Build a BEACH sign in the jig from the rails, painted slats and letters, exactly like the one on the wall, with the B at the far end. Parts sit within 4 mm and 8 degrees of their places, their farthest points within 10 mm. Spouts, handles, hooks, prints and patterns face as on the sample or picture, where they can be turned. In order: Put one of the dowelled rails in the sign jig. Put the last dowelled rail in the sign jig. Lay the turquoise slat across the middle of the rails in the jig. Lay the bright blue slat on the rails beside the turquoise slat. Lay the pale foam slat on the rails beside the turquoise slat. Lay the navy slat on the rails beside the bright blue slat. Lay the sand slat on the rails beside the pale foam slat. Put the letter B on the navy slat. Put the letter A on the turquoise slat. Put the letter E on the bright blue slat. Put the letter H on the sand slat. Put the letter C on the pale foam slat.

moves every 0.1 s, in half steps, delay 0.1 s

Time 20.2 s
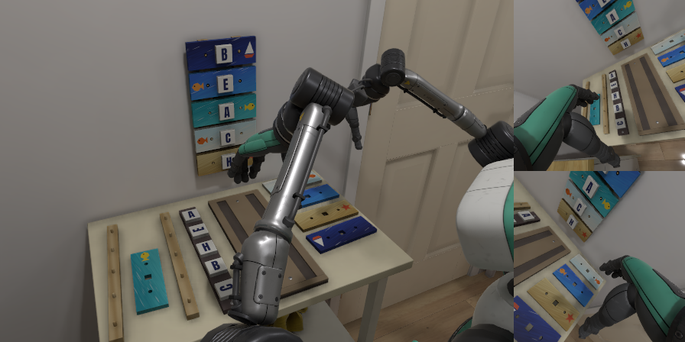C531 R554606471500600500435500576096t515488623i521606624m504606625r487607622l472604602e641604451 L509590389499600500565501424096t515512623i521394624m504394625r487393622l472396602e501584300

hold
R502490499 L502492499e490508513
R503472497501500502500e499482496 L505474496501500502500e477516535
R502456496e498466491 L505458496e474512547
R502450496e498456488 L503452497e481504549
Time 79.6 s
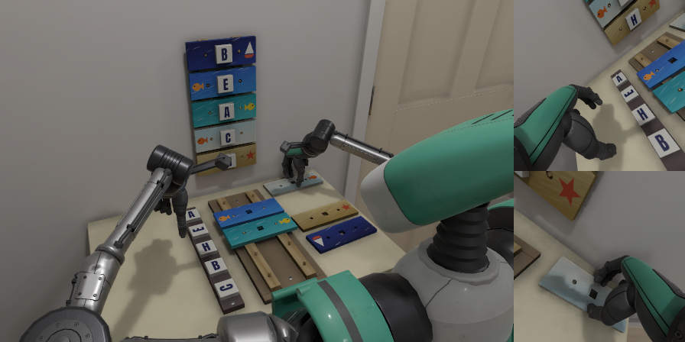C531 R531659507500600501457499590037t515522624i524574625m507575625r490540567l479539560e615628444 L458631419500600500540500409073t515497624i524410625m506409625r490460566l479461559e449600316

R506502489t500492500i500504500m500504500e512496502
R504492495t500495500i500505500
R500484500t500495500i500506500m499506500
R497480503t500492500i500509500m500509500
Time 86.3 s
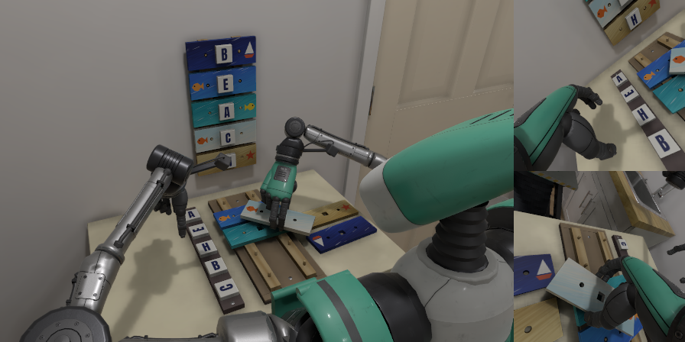C531 R517650447496600508469507405060t514508624i524583625m507583625r490543556l478542551e599622442 L458631420500600500540500409073t515497624i524410625m506409625r490460566l479461559e449601316

R495500465503462497500e474472494
R494498467503462497500e473470491
R494500467503462497500e470474489
R495498468503462497500e472472487
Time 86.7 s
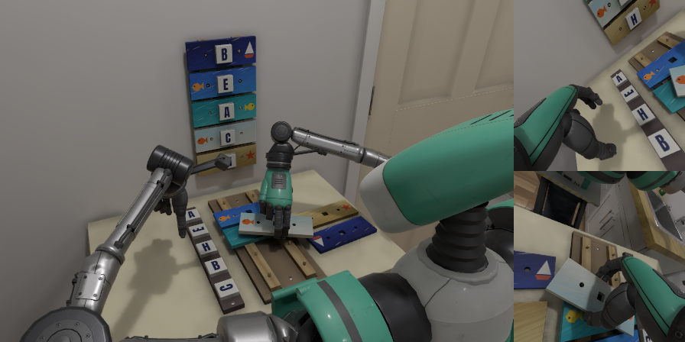C531 R516650440495599509497509400060t514508624i524583625m507583625r490543556l478542551e594616441 L458631420500600500540500409073t515497624i524410625m506409625r490460566l479461559e449601316

R495500465503462497500e472472487
R495500465503462497500e470478486
R495504468503464497500e473482486
R497508472503468497500e477482487
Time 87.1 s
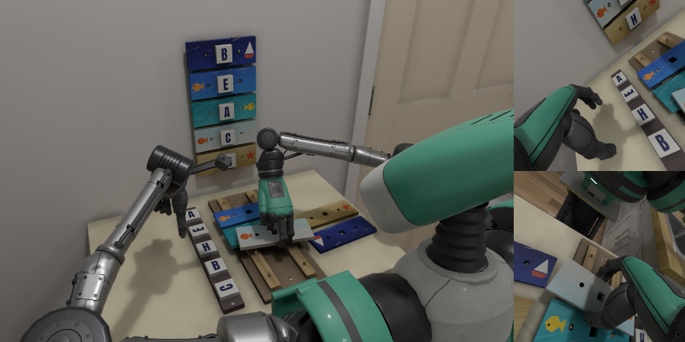C531 R515650432495599510526511404060t514508624i524583625m507583625r490543556l478542551e588611438 L458631420500600500540500409073t515497624i524410625m506409625r490460566l479461559e449601316

R496508479503478497500e482488488
R498504486501486498500
hold
hold
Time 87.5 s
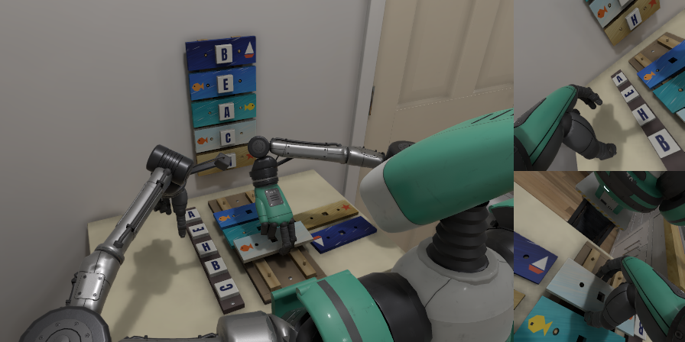C531 R514652428495599510540511409060t514508624i524583625m507583625r490543556l478542551e584608436 L458631420500600500540500409073t515497624i524410625m506409625r490460566l479461559e449600316

hold
R500500497
R498502496500502500500
R498506496
R500506497
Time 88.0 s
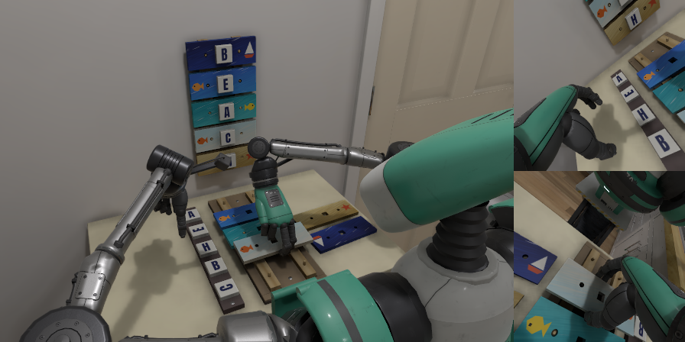C531 R514652428495599510540511409060t514508624i524583625m507583625r490543556l478542551e584608436 L458631420500600500540500409073t515497624i524410625m506409625r490460566l479461559e449601316

R500508500
R500508500
R500506500
R501504498
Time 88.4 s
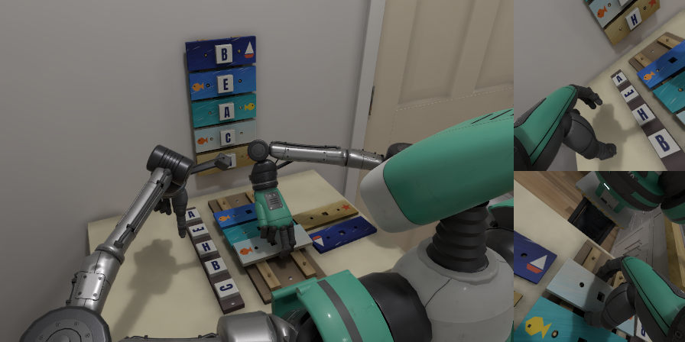C531 R514654428495599510539511409060t514508624i524583625m507583625r490543556l478542551e584609436 L458631420500600500540500409073t515497624i524410625m506409625r490460566l479461559e449601316

hold
R500502500
hold
hold
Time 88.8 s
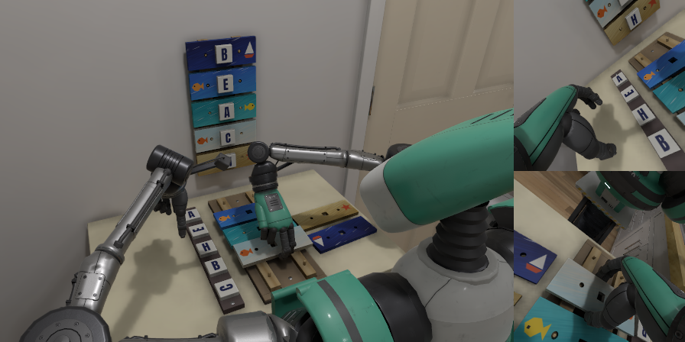C531 R514654428495599510539511409060t514508624i524583625m507583625r490543556l478542551e584610436 L458631420500600500540500409073t515497624i524410625m506409625r490460566l479461559e449601316

R500500500t502518499i500491499m499492499
R500502500t501506500i500497500m500497500
Rt500499500i500501500m500501500
Rt500499500i500501500m500501500
Rt500499500i500502500m500502500
Rt500498500i500502500m500502500
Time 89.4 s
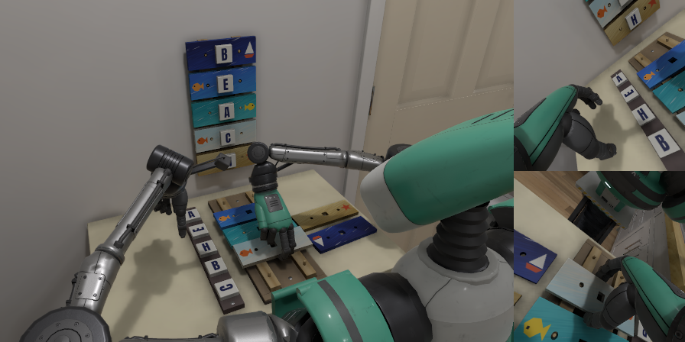C531 R514655428495599510539511409063t515506624i524584625m507585625r490543556l478542551e584610436 L458631420500600500540500409073t515497624i524410625m506409625r490460566l479461559e449601316

Rt500496500i500504500m500504500
R501492498496500499500i500503500m500503500e498492499
R501476498490498497500t500496500e489480494
R494470498487498494500t500507500i500493500m500493500r500497510l501497509e478478485
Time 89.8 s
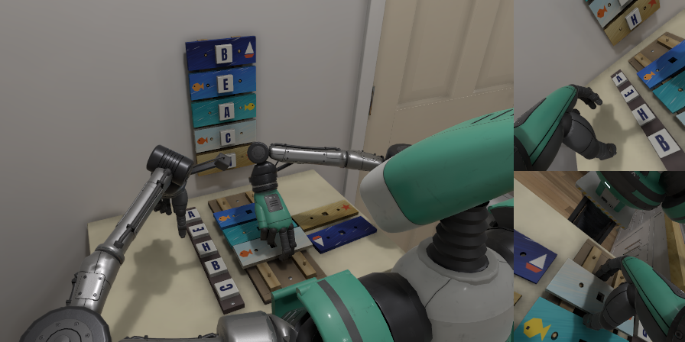C531 R514654428496599509539510409070t514503624i524588625m507588625r490543556l478542551e584609436 L458631420500600500540500409073t515497624i524410625m506409625r490460566l479461559e449601316

R483480496488498493500t500512500i500488500m500488500
R481490495491498495500t500512500i500488500m500488500
R491498495t500511500i500495500m500495500
R498506499t500503500i500496500m500496500
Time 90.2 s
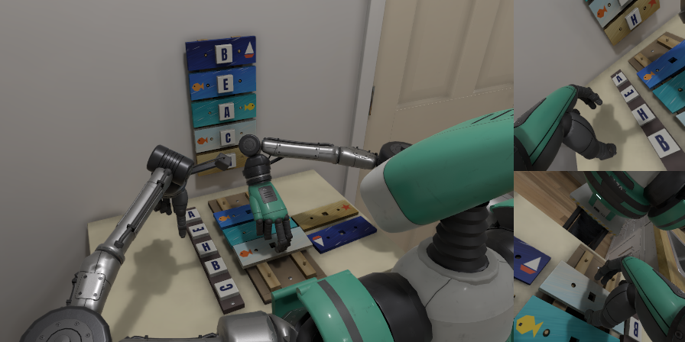C531 R511650427499600501541501409050t515513624i524578625m507578625r490540565l479538559e578607432 L458631420500600500540500409073t515497624i524410625m506409625r490460566l479461559e449601316

R501514498t500503500
R500520500t501500500i499498500m500499500
R500522500t501508499i499496499m500496499r500500499l500501499
R500522500t500501500i500499500m500499500r500500501l500501500
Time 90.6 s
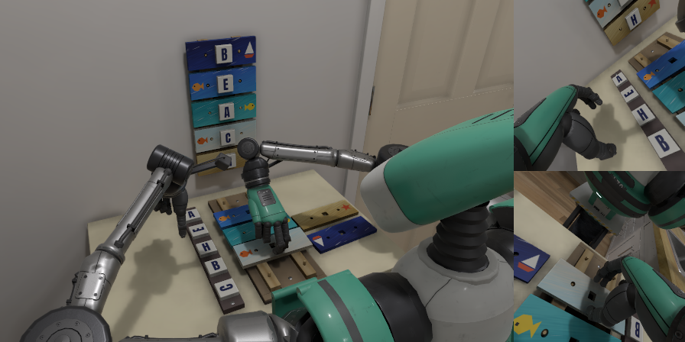C531 R511653426499600500541501409042t515517624i524574625m507574625r490540566l479539560e578608432 L458631420500600500540500409073t515497624i524410625m506409625r490460566l479461559e449601316

R500524500t500507499i500497499m500497499r500500499l500501499
R500528500t500509499i500496500m500497499r500500497l501500497
Ri500497500
Rr500500497l501500497
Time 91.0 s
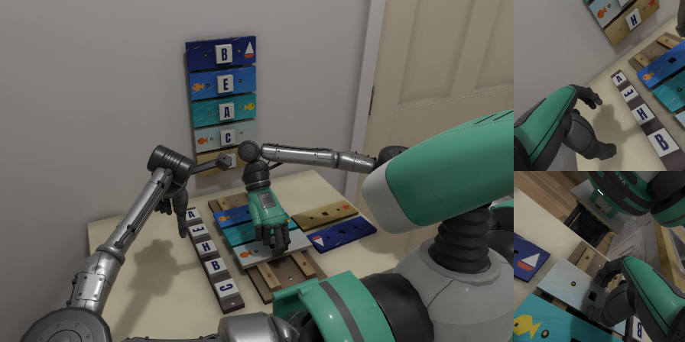C531 R511654426499600501541502409039t515517624i524572624m507571624r490540565l479540558e578609432 L458631419500600500540500409073t515497624i524410625m506409625r490460566l479461559e449600316

R499528504t500509499i500499500m500500501r500500497l500500498
Rt500508499m500501500l500500498
R500522503t500507500i500499501m500502501
R499510502t500503500i500502501m500504501r500500502l500500502
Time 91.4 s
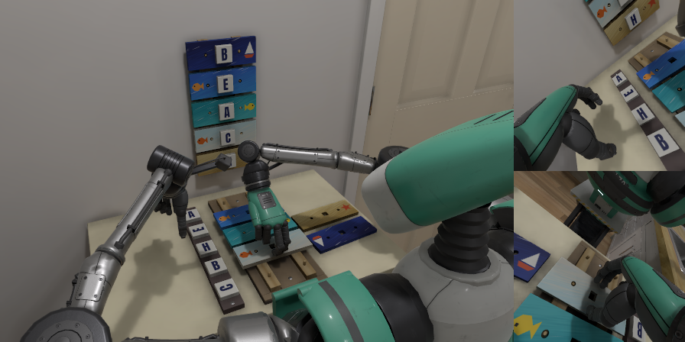C531 R511654426499600501541502409038t515518624i524572624m507570624r490540561l479539555e578609432 L458631419500600500540500409073t515497624i524410625m506409625r490460566l479461559e449601316

R500498503t500498500i500506501m500508501l500500502
R502486504t500489500i500513500m500514500l500501504
R513478506t500482500i500520500m500520500r500500502l500500503e514484508
R531484512500498500500t500487500i500513500m500513500r500500502l500500502
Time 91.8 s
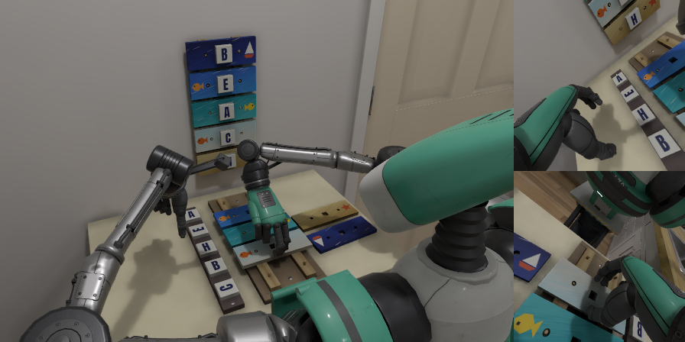C531 R511653427500600501541501409048t515515624i524578625m507578625r490540563l479540557e578609432 L458631420500600500540500409073t515497624i524410625m506409625r490460566l479461559e449601316

R554494523t500494500i500505500m500506500r500500502
R573500531500498500500r500500502l500499501
R585500538500496500500e583488541
R593500541498496499500e588478535
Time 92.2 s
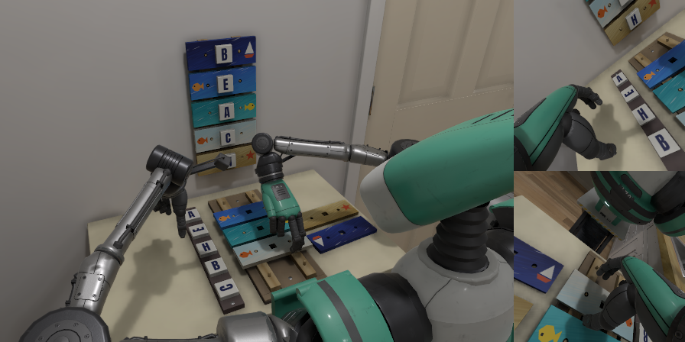C531 R522651431499600501542501409073t515503624i524591625m507591625r490540565l478539559e588608438 L458631419500600500540500409073t515497624i524410625m506409625r490460566l479461559e449600316

R594498542498496499500e586482528
R594498540498496499500e586488521
R588504537500496500500e576484515
R576514533e568486508
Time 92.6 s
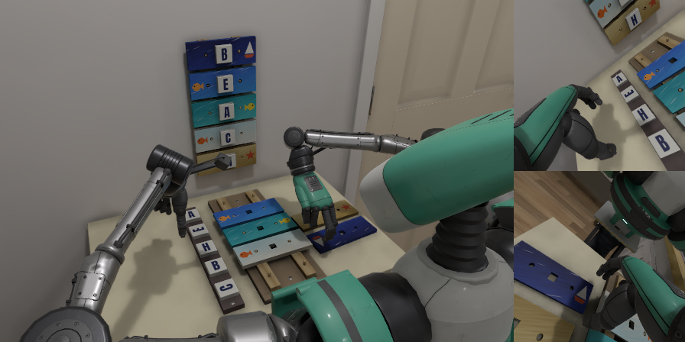C531 R541651439499600501545501411073t515503624i524591625m507591625r490540566l478539560e607604444 L458631420500600500540500409073t515497624i524410625m506409625r490460566l479461559e449601316

R557522525500498497500e547498505
R533524516e526508503
R515520507e512508502
R506508502500498500500
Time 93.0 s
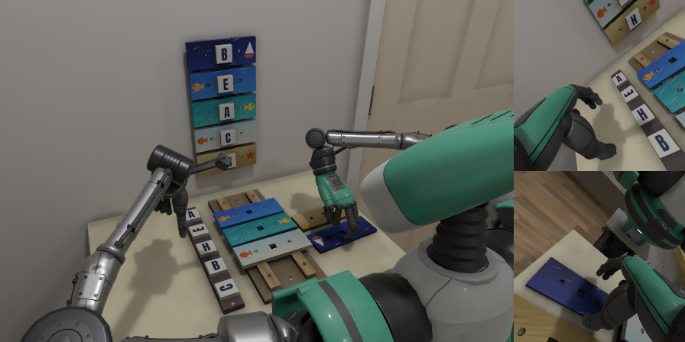C531 R554655445499600501546501411073t515503624i524591625m507591625r490540566l478539560e618603446 L458631420500600500540500409073t515497624i524410625m506409625r490460566l479461559e449601316

hold
R500498500500500500500
hold
R498508499
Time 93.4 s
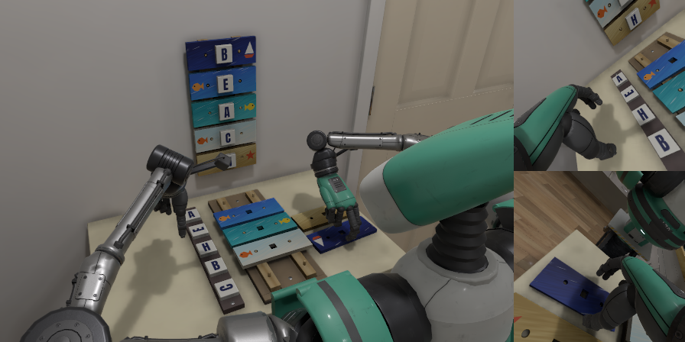C531 R554656445500600501547501412073t515503624i524591625m507591625r490540566l478539560e618604446 L458631420500600500540500409073t515497624i524410625m506409625r490460566l479461559e449601316

R498520499
R500528500498500499500
R500528500
R501524498t500505500i500495500m500495500
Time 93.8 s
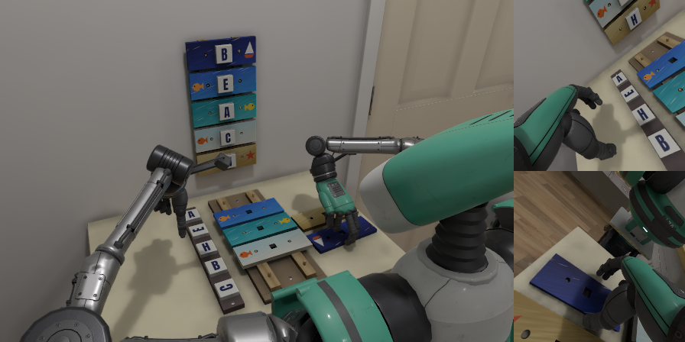C531 R554660445500600500547500412073t515503624i524591625m507591625r490540566l478539560e618605446 L458631420500600500540500409073t515497624i524410625m506409625r490460566l479461559e449601316

R501516498
R500508500t500505500i500495500m500495500
Rt500505500i500495500m500495500
Ri500495500
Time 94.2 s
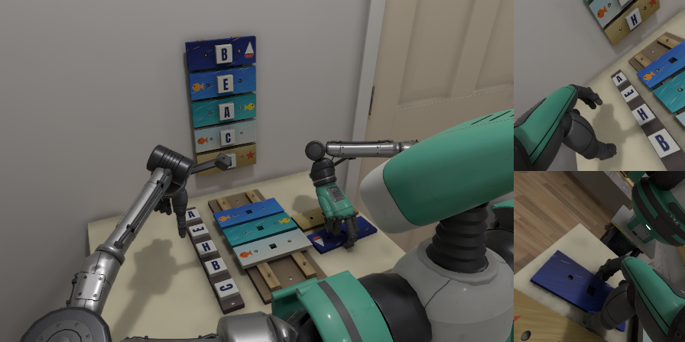C531 R554662445500600500547500412066t515506624i523585625m507588625r490540566l478539560e618607446 L458631420500600500540500409073t515497624i524410625m506409625r490460566l479461559e449601316

Rt500501500i500499500m500495500
Rm500495500
hold
Rt500502500m500500501
R500498500t500511500i500495500m500496500r500501499l501501499
R500488500t501519499i499491500m499492499r500500497l501500497
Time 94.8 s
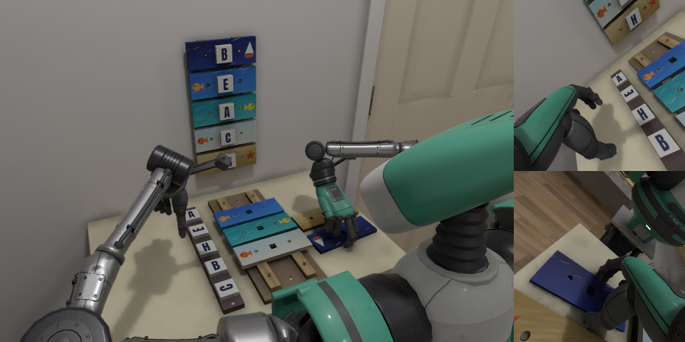C531 R554662445500600500547500412063t515506624i524584625m507584625r490540566l478539560e618607446 L458631419500600500540500409073t515497624i524410625m506409625r490460566l479461559e449601316

R500466500t501524498i499488499m499489498l501500497
R500444500500502500500r500500497l501500497e503472497
R496442502500508500500t501523498i499487499m500488498r500500497l501501497e501468496
R491456505500514500500r500500497
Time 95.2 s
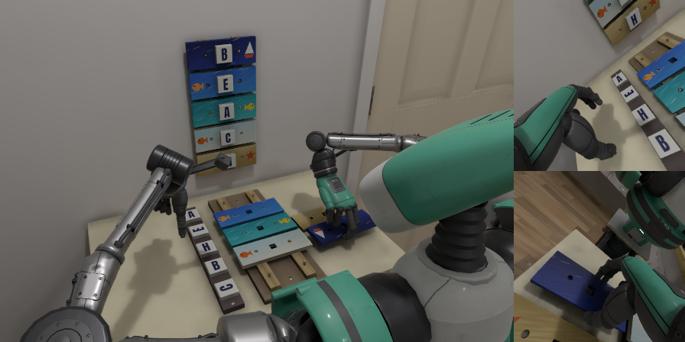C531 R554654445500600500546500411060t515508624i523583625m506583625r490540562l479539556e618604446 L458631420500600500540500409073t515497624i524410625m506409625r490460566l479461559e449601316

R484476510500522500500m500489498r500500497l500500498
R479492514498530499500t501524497r500500497l500500498
R476498514498536499500
R473500514500538500500
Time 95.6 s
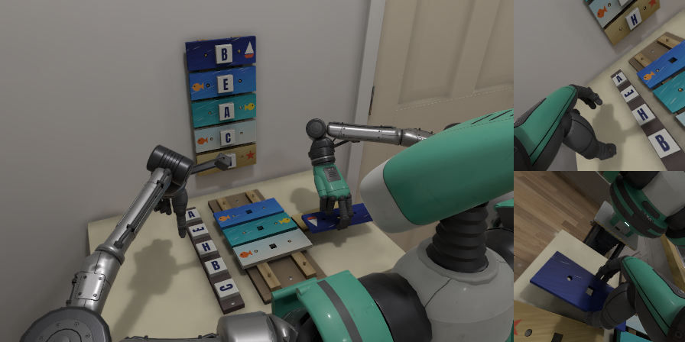C531 R550650447501600499529499404060t515508624i523582625m506583625r491540559l479540553e617602445 L458631420500600500540500409073t515497624i524410625m506409625r490460566l479461559e449601316

R473500514500538500500r499501499l500501499
R476500514498538499500e501498498
R476498514498538499500
R475498516500538500500r500501499l500501499
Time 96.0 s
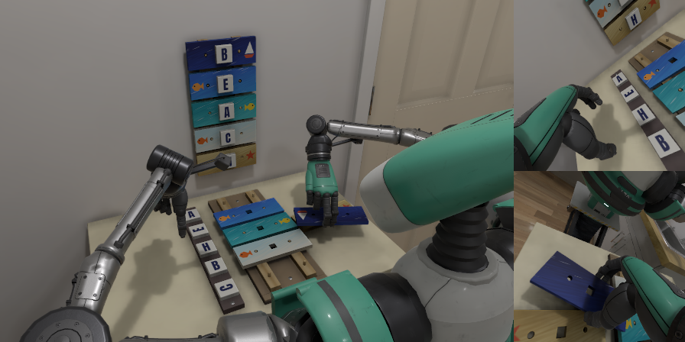C531 R545650450501600498501498400060t515508624i523583626m506583625r490540557l479541552e616603445 L458631420500600500540500409073t515497624i524410625m506409625r490460566l479461559e449601316

R473500514500538500500
R475500516500538500500
R473498514501538498500r500502499
R473498514501538498500e503494500
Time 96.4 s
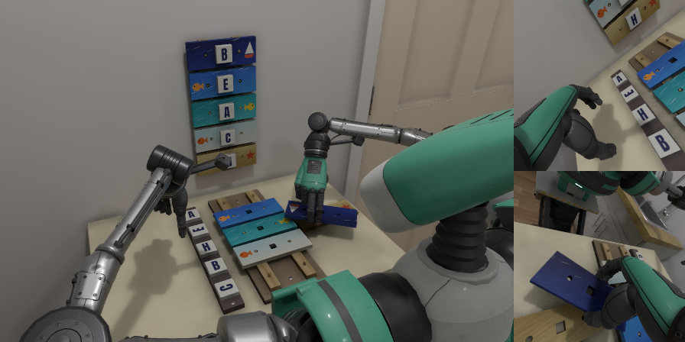C531 R539650454501600497473498404060t515508624i523583626m506583625r490541557l478542551e616603446 L458631420500600500540500409073t515497624i524410625m506409625r490460566l479461559e449601316

R476500514498538499500e506494499
R476500514498538499500e506494499
R475500516500538500500
R475500516501538498500
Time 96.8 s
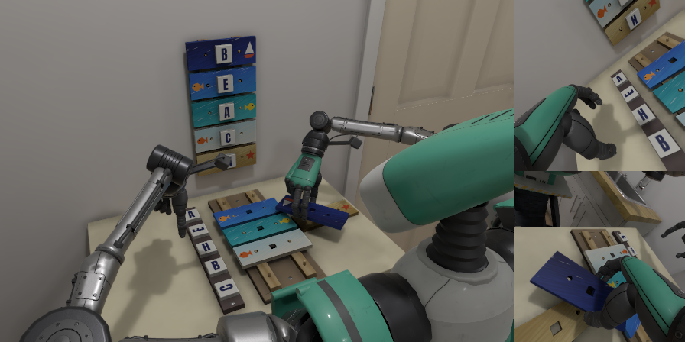C531 R534650457502600496447498415060t515508624i523583625m506583625r490543556l478542551e616602445 L458631420500600500540500409073t515497624i524410625m506409625r490460566l479461559e449601316

R476498514501538498500
R474498513500538500500
R473498514498538499500
R475500516500538497500e503486497
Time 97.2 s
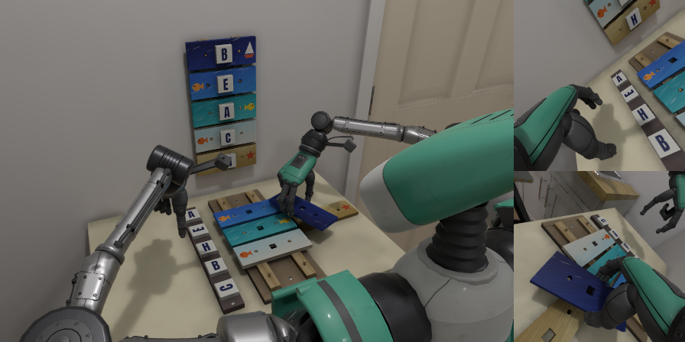C531 R528650460502600496426498433060t515508624i523583626m506583625r490543556l478542551e618602445 L458631420500600500540500409073t515497624i524410625m506409625r490460566l479461559e449601316

R473498514501538498500
R474498513501538498500
R476500514500538497500
R475500516500538497500
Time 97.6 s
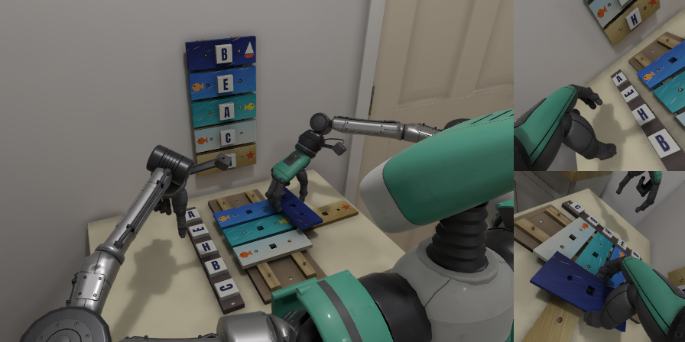C531 R523650463503600495410500457060t515508624i523583626m506583625r490543556l478542551e617599445 L458631420500600500540500409073t515497624i524410625m506409625r490460566l479461559e449601316

R475500516501538498500
R475500516501538498500e492474494
R474498513501538498500e488470493
R474498513500538497500
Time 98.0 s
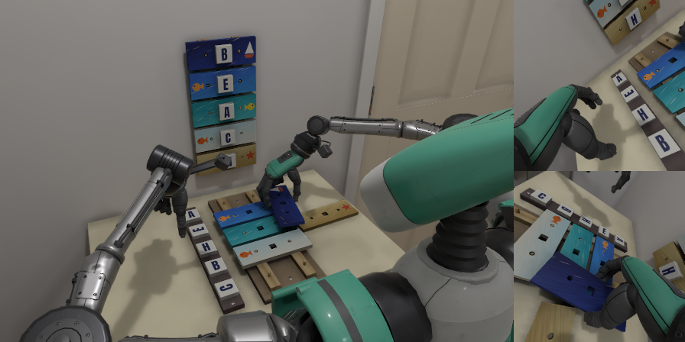C531 R517650467503600494401502484060t515508624i523583625m506583625r490543556l478542551e616596444 L458631420500600500540500409073t515497624i524410625m506409625r490460566l479461559e449600316

R474500513500538497500
R475498516503538497500
R475498516503538497500
R473498514500538497500
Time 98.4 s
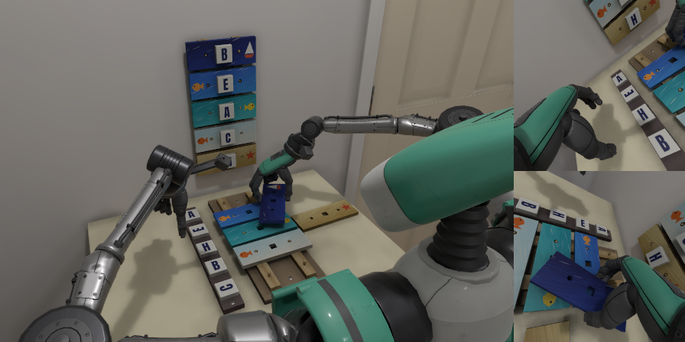C531 R512650470503600493401504511060t515508624i523583625m506583625r490543556l478542551e612591443 L458631420500600500540500409073t515497624i524410625m506409625r490460566l479461559e449600316

R473498514500538497500
R475500516501538496500e464468478
R475500516503538497500e462474480
R475498516503538497500e466494488
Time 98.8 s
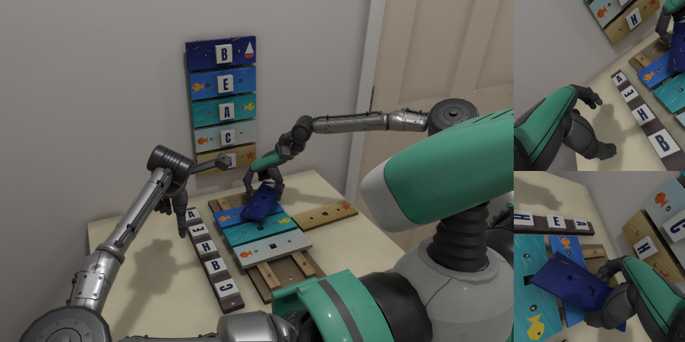C531 R506650473504600492408507538060t515508624i523583626m506583625r490543556l478542551e605586439 L458631420500600500540500409073t515497624i524410625m506409625r490460566l479461559e449600316

R474498513501538496500e466504491
R474500513501538496500e462512493
R473498514501538496500e463518491
R473500514501538496500e459522490
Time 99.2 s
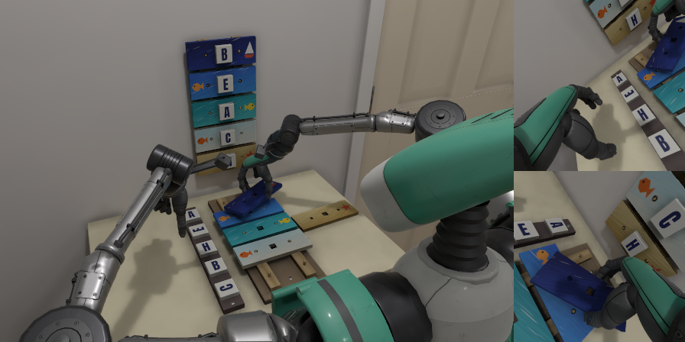C531 R501650476504600492422509562060t515508624i523583625m506583625r490543556l478542551e598586437 L458631420500600500540500409073t515497624i524410625m506409625r490460566l479461559e449600316

R473500514501538496500
R473496514503538497500
R476504511503538497500
R477508512501534496500e449532480 Le499500502
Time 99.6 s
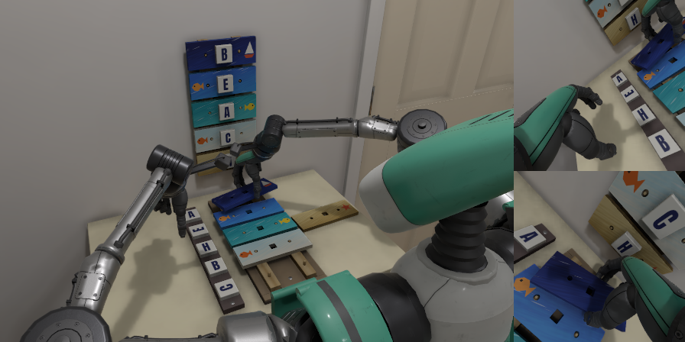C531 R495650479505599491443510582060t515508624i523583626m506583625r490543556l478542551e588589434 L458631420500600500540500409073t515497624i524410625m506409625r490460566l479461559e449601316

R481510511500528497500e459538485
R488506508501518498500e472524487
R495502503501510498500e483514492
R497498500
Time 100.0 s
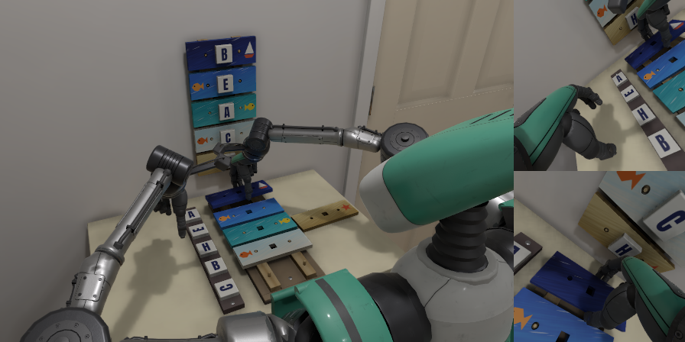C531 R492652481505599490459511590060t515508624i523583625m506583625r490543556l478542551e579595430 L458631420500600499540500409073t515497624i524410625m506409625r490460566l479461559e449601316

hold
hold
hold
R501504498499500504500
R503506497499502507500
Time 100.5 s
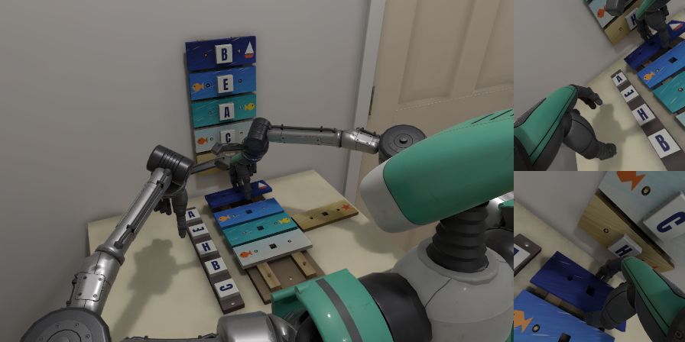C531 R491652481505599490460511591060t515508624i523583625m506583625r490543556l478542551e578596430 L458631420500600500540500409073t515497624i524410625m506409625r490460566l479461559e449601316

R503508497e511506512
R502506501e505512507
R500508500e503514505
R500506500e503514505
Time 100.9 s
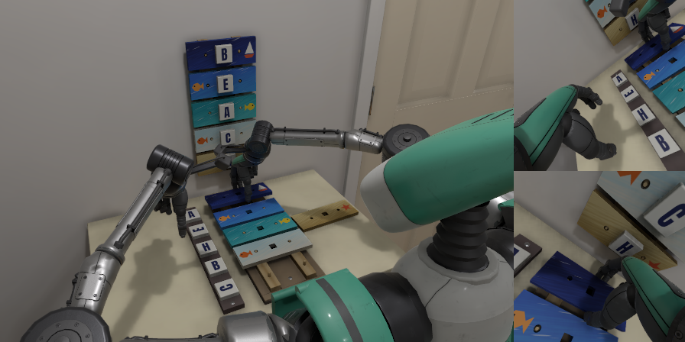C531 R492653481502599490460510591060t515508624i523583625m506583625r490543556l478542551e580597432 L458631420500600500540500409073t515497624i524410625m506409625r490460566l479461559e449601316

Re500508503
R500500500
hold
hold
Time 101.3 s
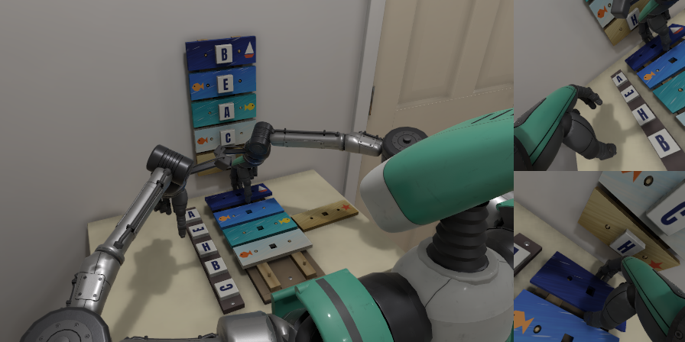C531 R491654481502599490460510591060t515508624i523582626m506583625r490543556l478542551e580599432 L458631420500600500540500409073t515497624i524410625m506409625r490460566l479461559e449601316

R500502500t501512499i500494499m500494499
R500504500t500501500i500500501m500499500
Rt500499500i500501500m500501500
Rt500499500i500502500m500502500
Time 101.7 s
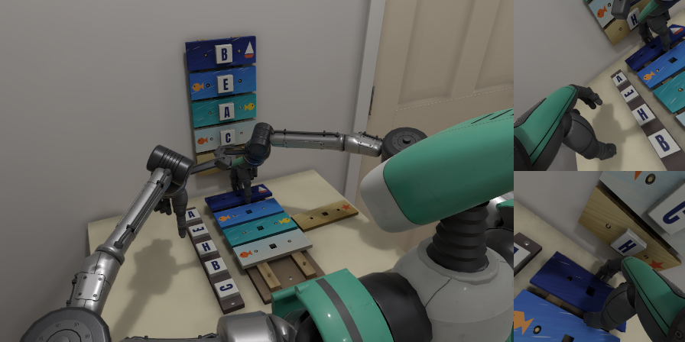C531 R491655481502599490460510591062t515506624i523583626m506583625r490543556l478542551e580599432 L458631420500600500540500409073t515497624i524410625m506409625r490460566l479461559e449601316

Rt500499500i500502500m500502500
Rt500498500i500503500m500503500
Rt500497500i500503500m500503500
R500490500504500501500t500497500e506502505
R500474500512498502500t500497500e514496508
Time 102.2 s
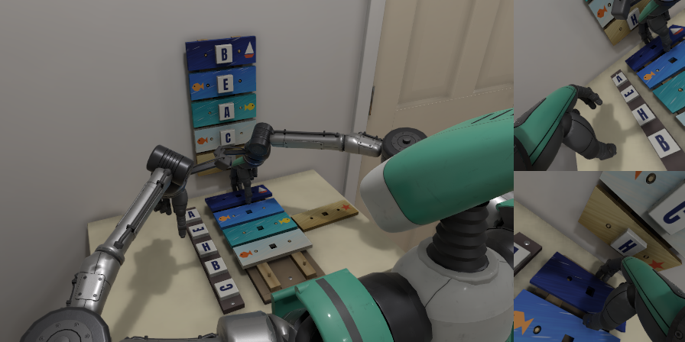C531 R491655481502599490460510591069t515503624i524587626m506587625r490543556l478542551e580599432 L458631420500600500540500409073t515497624i524410625m506409625r490460566l479461559e449601316

R495468496513498503500t500507500i500495500m500494500r500497510l501497508e512496507
R486476489513498503500t500513500i500489500m500488500e502500501
R483488489510500503500t500513500i500489500m500495500e496508499
R489500491t500511500i500496500m500495500e497510500
